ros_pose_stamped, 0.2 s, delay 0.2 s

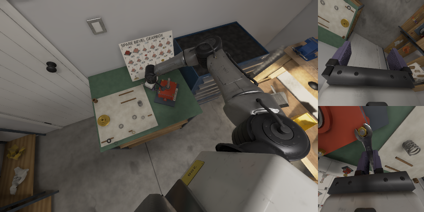R 541 -308 929, 1 0 -100, -29 96 0, 13. L 487 395 1433, 0 0 -100, 0 100 0, 94. Base. Head -45 68. Camera 200 -40 1626, 26 -26 -93, -71 -71 0
right_pose: {position: {x: 0.5412, y: -0.3076, z: 0.9289}, orientation: {x: -0.145, y: 0.989, z: 0.000, w: 0.007}}
right_gripper: {position: 0.0135}
left_pose: {position: {x: 0.4865, y: 0.3948, z: 1.4326}, orientation: {x: 0.000, y: 1.000, z: 0.000, w: 0.000}}
left_gripper: {position: 0.0940}
base: {forward: 0.0000, left: 0.0000, turn_left: 0.000}
head: {pan: -0.784, tilt: 1.187}

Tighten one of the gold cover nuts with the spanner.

right_pose: {position: {x: 0.5444, y: -0.3246, z: 0.9288}, orientation: {x: -0.003, y: 1.000, z: 0.000, w: 0.006}}
right_gripper: {position: 0.0081}
left_pose: {position: {x: 0.4863, y: 0.3947, z: 1.4326}, orientation: {x: 0.000, y: 1.000, z: 0.000, w: 0.000}}
base: {forward: 0.0000, left: -0.0001, turn_left: 0.000}
